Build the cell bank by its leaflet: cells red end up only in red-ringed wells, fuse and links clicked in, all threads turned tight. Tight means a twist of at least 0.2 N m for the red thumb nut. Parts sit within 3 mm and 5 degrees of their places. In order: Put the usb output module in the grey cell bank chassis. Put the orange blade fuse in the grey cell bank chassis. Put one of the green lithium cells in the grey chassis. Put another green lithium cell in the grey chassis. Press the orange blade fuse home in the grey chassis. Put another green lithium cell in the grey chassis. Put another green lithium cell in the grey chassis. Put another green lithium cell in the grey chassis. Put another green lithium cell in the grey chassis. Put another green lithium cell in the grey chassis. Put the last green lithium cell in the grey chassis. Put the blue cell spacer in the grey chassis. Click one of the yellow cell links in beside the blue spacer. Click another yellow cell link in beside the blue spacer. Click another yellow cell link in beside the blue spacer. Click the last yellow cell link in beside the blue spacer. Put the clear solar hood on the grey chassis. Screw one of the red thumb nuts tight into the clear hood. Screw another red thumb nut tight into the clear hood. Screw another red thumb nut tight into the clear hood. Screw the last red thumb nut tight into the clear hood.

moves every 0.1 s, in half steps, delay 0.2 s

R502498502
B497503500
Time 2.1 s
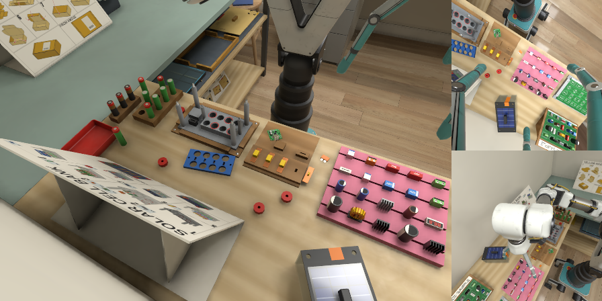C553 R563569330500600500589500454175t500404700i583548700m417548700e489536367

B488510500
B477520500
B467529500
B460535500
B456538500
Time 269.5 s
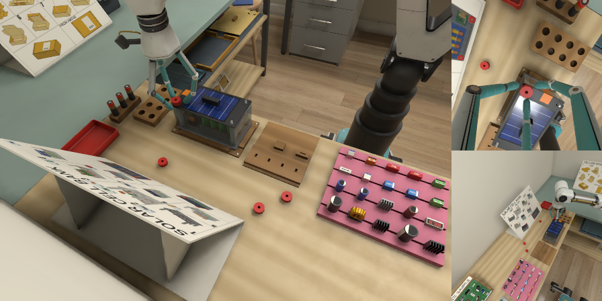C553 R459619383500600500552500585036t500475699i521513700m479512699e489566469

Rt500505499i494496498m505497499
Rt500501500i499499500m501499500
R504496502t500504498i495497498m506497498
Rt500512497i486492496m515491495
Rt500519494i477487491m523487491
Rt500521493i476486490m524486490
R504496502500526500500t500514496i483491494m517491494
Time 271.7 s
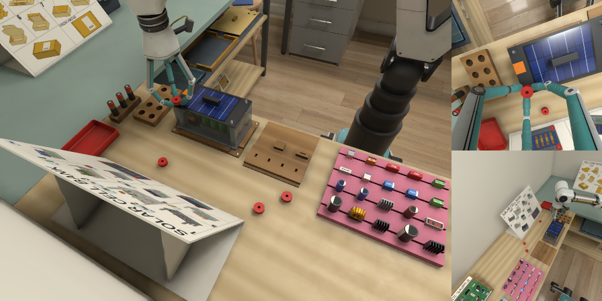C553 R459619384500600500512500401019t500484699i514508699m487507699e489565469

R504498499500640500500
R504498499500608500500
R504498500500578500500
R502498500500560500500i474489490m522484490
R502496500500554500500i473492490m521481490
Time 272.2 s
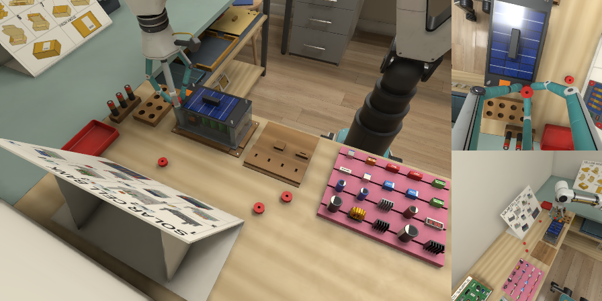C553 R460620384500600500422500437019t500484699i515506699m488510699e489565469

R502496500500552500500i471494489m519480490
R502496500500550500500i471495489m518479490
R502496500500550500500t500516495i473496491m516480491
R502498500500550502500t500518494i471495489m519479489
R504498500500550502500i471495489m519479489
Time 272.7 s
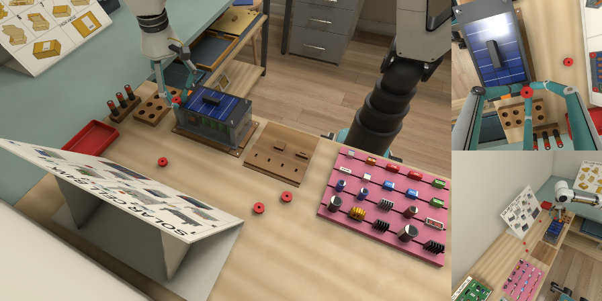C553 R460620384500600500404501472019t500484699i515504699m489510699e489565469

R504498500500542500500i471496489m519478489
R502496500500528500500
Rt501517494i470497489m518477489
hold
hold
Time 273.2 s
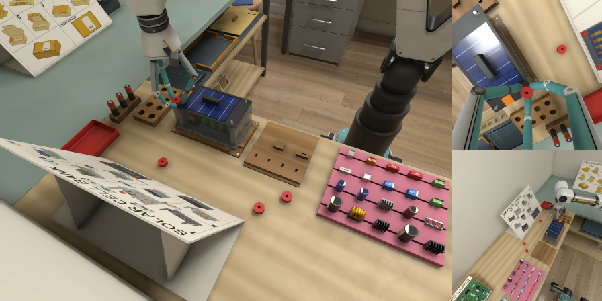C553 R460620384500600500400500502018t500485699i515505699m488510699e489565469

Rt501517494i470498489m519476489
R502498500500502500500
R502498502500516500500
R502498502500532500500
R504496502500544500500t501518494i470499489m519476489
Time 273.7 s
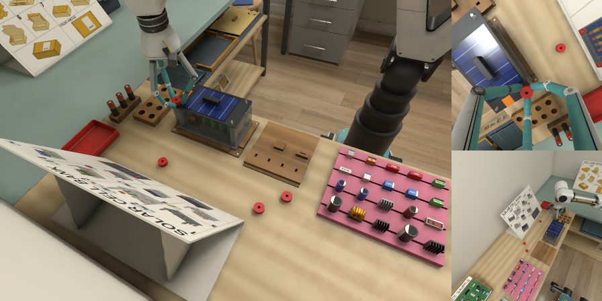C553 R459620383500600500400500504018t500484699i514506699m487509699e489565469

R504496500500548500500
R504498500500550500500
R502498500500550500500t501517494i469500489m518473488
R502498502500552500500
R502498502500550500500t501517494i469502489m516471488
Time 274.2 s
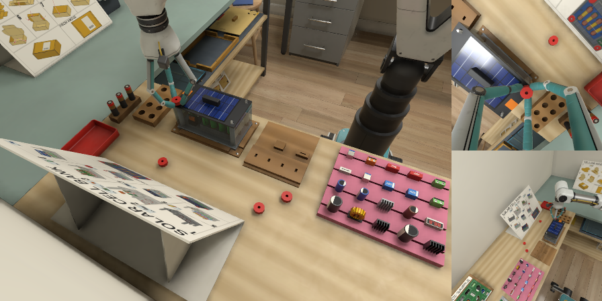C553 R460619383500600500405500530019t500485698i514505698m488511699e489565469

R504498502500536502500
hold
R504498502500510500500
hold
hold
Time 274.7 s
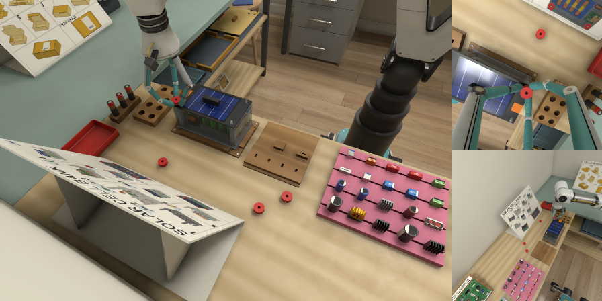C553 R459620383500600500416500555018t500485698i514504698m488511699e489565469

hold
Rt501509498i486498496m510488496
Rt500501500i499500500m500500501
Rt500499500i501501500m499500500
R502498500t500499500m497500500
Rt500498500i500503500m496500500
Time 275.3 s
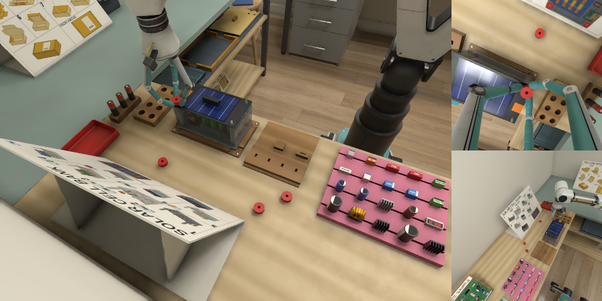C553 R460619384501600500417500556020t500484699i516502699m489513699e489565469

Rt500498500i501503500m496500500
Rt500493500i505507500m491501500
Rt500493500i505508500m490501500
Ri503506501m490500501
Rm493499501
